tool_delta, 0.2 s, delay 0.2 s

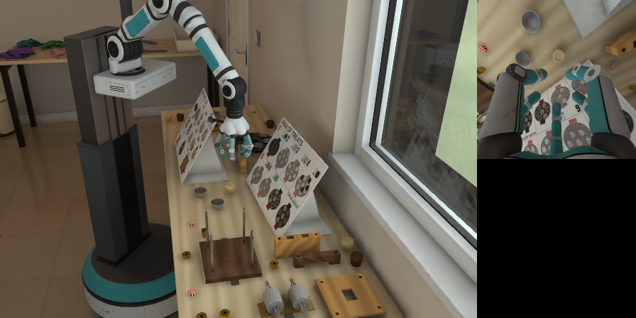R -17 743 1493, 0 100 0, 99 0 16, 61, tips 0 -38 147, 36 -12 147, 22 31 147, -23 31 147, -37 -12 147. Base. Camera 1773, 0 46 89, 100 0 0

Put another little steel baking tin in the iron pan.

R441444556500499500499t500500500i500500500m500500500r500500500l500500500 B500500500
